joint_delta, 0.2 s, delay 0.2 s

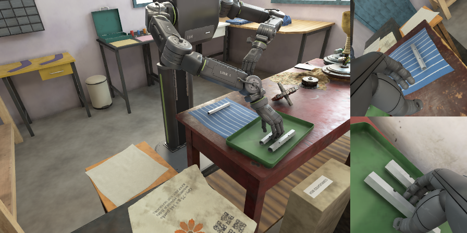R joints 73 24 -104 70 47 -39 65, 637 -97 783, -1 5 -100, 99 14 0, 32, tips 13 17 105, 18 61 106, 3 62 105, -11 62 102, -24 64 92. L joints 57 59 -75 129 81 -55 -20, 360 100 896, 0 0 -100, -9 100 0, 26, tips 12 -20 105, 18 -58 105, 3 -59 105, -10 -59 102, -23 -61 92. Torso joints 716. Base. Camera 1007 -778 1305, -71 48 -52, 59 80 -7

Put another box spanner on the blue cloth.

R492497500492493506503501t500500500i499500500m500500500r500500500l500500500 L500500500500500500500501t500500500i500500500m500499500r500499500l500500500 B500500500
